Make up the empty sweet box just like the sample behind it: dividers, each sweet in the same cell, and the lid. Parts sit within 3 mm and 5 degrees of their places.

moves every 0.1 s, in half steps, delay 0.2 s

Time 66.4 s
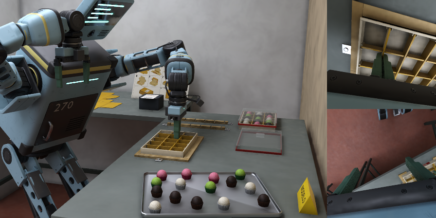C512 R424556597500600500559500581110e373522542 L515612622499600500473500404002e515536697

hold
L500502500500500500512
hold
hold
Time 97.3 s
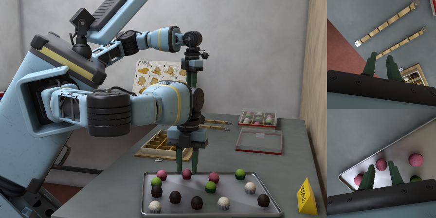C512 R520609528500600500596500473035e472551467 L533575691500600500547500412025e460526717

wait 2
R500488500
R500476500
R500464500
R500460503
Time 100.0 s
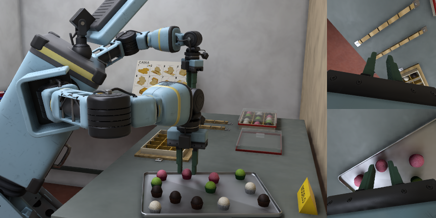C512 R520610528501600500596499473028e473552467 L533575691500600500547500412025e460526717

hold
hold
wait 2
R500488500
R499474502
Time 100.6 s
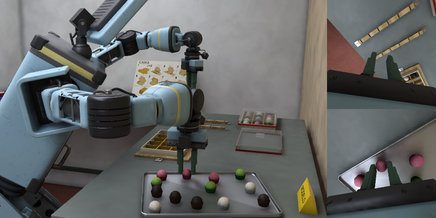C512 R520610528501600500596499473026e473552467 L533575691500600500547500412025e460526717

R498458513e507480507 Le500500500
R496448534e521472519
R491452565e539472535
R487464591e553470550
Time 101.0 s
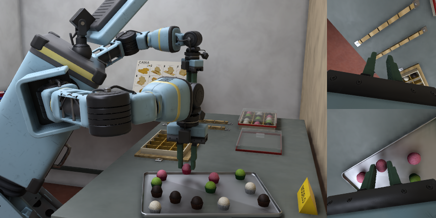C512 R520605530501600500596499473026e473550468 L533575691500600500547500412025e460526717

R484476603
R483480608
R483484608
R485488609e556476584
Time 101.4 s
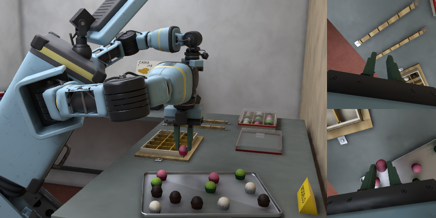C512 R517596547501600500596499473026e483543478 L533575691500600500548500412025e460526717

R485490609e551478587
R483492608e545478593
R483494608e539484594
R485494609e533484599
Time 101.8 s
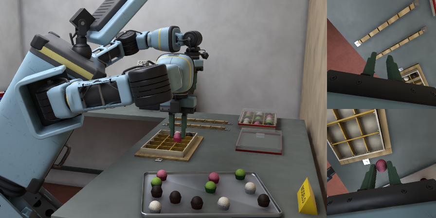C512 R514593571500600500596500473026e496538496 L533575691500600500547500412025e460526717

R484498606502498501500e526488602
R483500608
R483502608
R485504609
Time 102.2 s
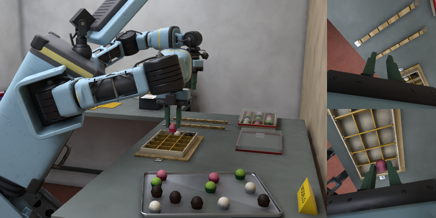C512 R510592595500600500596500473026e503535518 L533575691500600500547500412025e460526717

R486508607
R485512602
R485520587
R490526566
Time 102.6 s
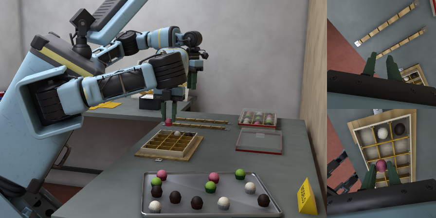C512 R506593618499600500596501474026e505535541 L533575691500600500547500412025e460526717

R496526537
R498524513
R500514503
hold
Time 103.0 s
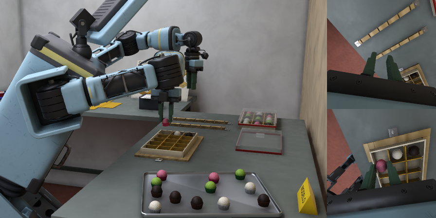C512 R504598633499600500596501474026e504539555 L533575691500600500547500412025e460526717

hold
hold
R500506497e500496497
R500512497
R500520497
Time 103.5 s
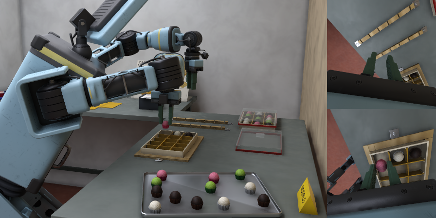C512 R504600633500600500596501474026e504540556 L533575691500600500547500412025e460526717

R500526500
R500526500
R500522500
R498516499
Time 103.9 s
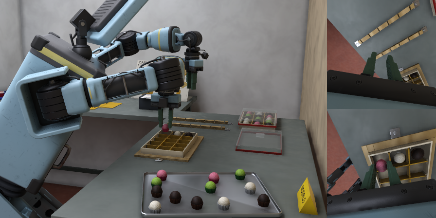C512 R504604633500600501596501474026e504541556 L533575691500600500548500412025e460526717

R498510499500502500504
hold
hold
hold
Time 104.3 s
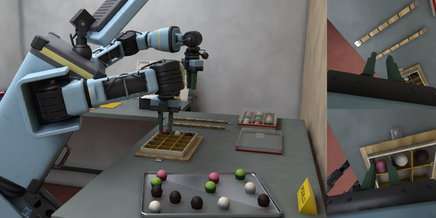C512 R504608633499600500596501473030e505543556 L533575691500600500548500412025e460526717

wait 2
R502488501
R501476498
R500468483500510500500
R498466462500520500505
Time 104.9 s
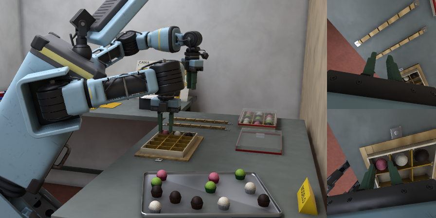C512 R504607633500600501596501473030e505543556 L533575691500600500547500412025e460526717

R499468438500528500500
R498474423500534500500
R497480414500536500500
R499484411500536500500e495474413
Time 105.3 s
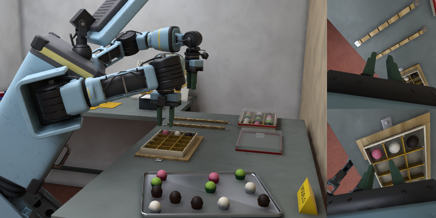C512 R504600625500600501592500461035e505538547 L533575691500600500547500412025e460526717

R499488411499536502500
R499492411499536502500
R497494410499536502500
R497494410500536500500
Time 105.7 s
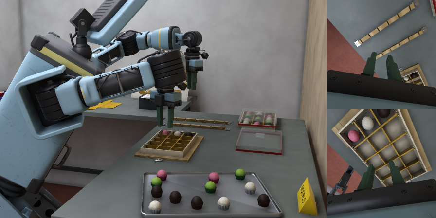C512 R503596606500600501578501437035e505533528 L533575691500600500547500412025e460526717

R497496410500536500500
R499498411497536500500
R499498411497536500500e463496418
R499498411500536500500
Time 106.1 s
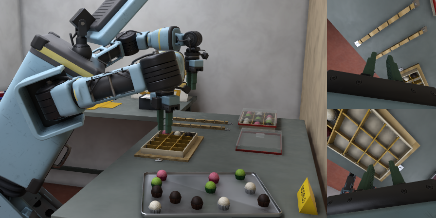C512 R503595586500600502558501418035e500533509 L533575691500600500547500412025e460526717

R497500410500536500500
R497502410499536502500
R499504411499536502500
R499506411500534500500
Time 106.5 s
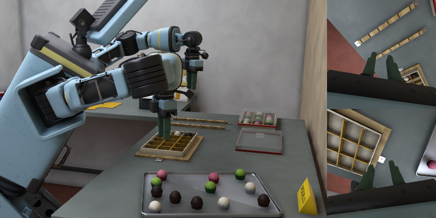C512 R503595567500600501533501406035e491534490 L533575691500600500547500412025e460526717

R497508410500536500500e433522431
R496510412499536502500
R498512413497536500500
R499516418497534500500
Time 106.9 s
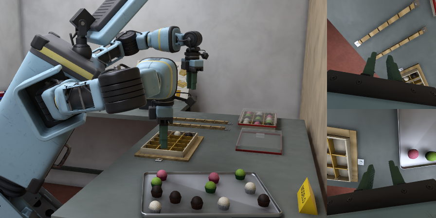C512 R502596547500600501506501400035e477539473 L533575691500600500547500412025e460526717

R499522431500528500500
R500524448500522500500
R499522470500516500500
R500518486498510499500
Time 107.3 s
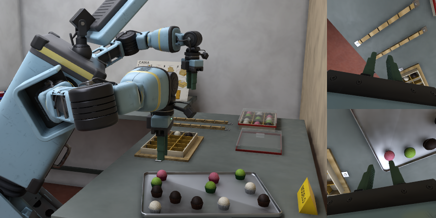C512 R502599530500600501481501402035e463547462 L533575691500600500547500412025e460526717

R501512496
R500504500
hold
hold
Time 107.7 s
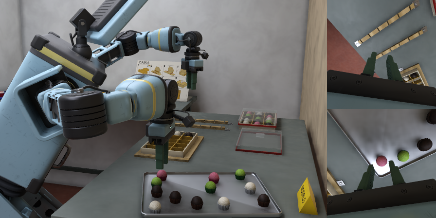C512 R502603525501600500473501404035e460550460 L533575691500600500548500412025e460526717

R500506500
R498516499
R498522499500500503500
R500524500
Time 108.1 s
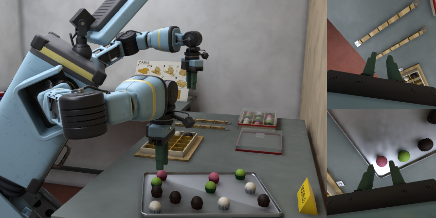C512 R502604525501600500473500404035e460550460 L533575691500600500547500412025e460526717

R500520500
R500512500
hold
R500502500
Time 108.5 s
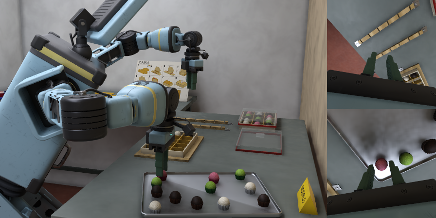C512 R502609525499600501473500404035e460551460 L533575691500600500547500412025e460526717

R500500500500500500497
hold
hold
R500500500500500500497
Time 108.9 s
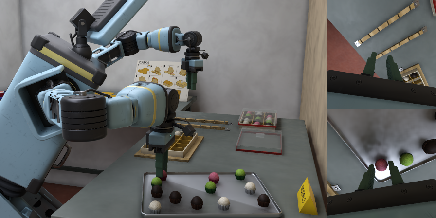C512 R502609525499600501473500404032e460551460 L533575691500600500547500412025e460526717

hold
R500500500500500500497
hold
hold
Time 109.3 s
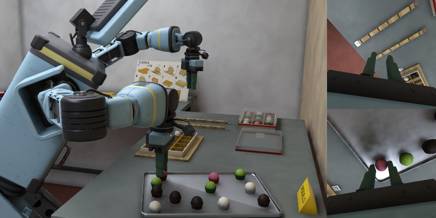C512 R502609525499600501473500404028e460551460 L533575691500600500547500412025e460526717

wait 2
R500488500
R500474503
R505458513e511476508
R508450530
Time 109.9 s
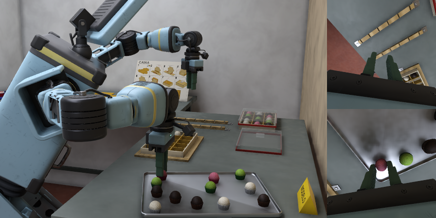C512 R502608525499600501473500404027e460551460 L533575691500600500547500412025e460526717

R516454560
R521466588
R525476603
R525484603
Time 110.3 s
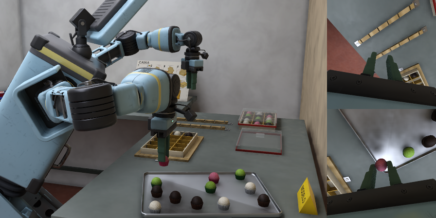C512 R504599532500600501473500404027e466545464 L533575691500600500547500412025e460526717

R525486603e573460583
R526488606501500498500e568462592
R527492604e561472594
R526496606
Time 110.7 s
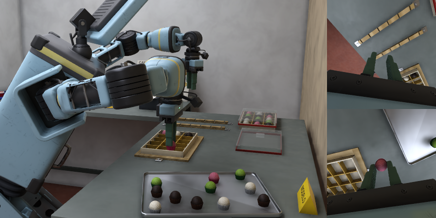C512 R509594555499600500473500404027e485536481 L533575691500600500547500412025e460526717

R527496604
R527498604
R527502604
R527504604e526496602
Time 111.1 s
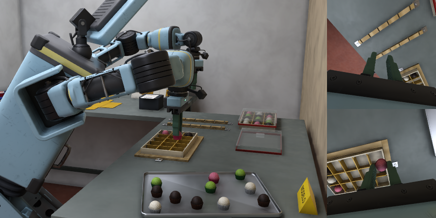C512 R515593578499600500473500404027e497531503 L533575691500600500547500412025e460526717

R525508603
R524512598
R521520581
R518524561
